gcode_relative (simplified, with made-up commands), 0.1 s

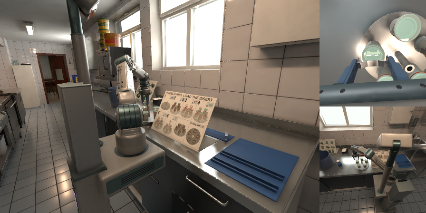R 451 479 138, 0 0 -100, 2 -100 0, 64. Base. Camera -233 -610 429, 59 76 -25, 79 -62 -3

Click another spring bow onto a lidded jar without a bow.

G91 G1 X0.7 Y-0.6 Z-5.3 A0.0 B0.0 C0.0 S53.6
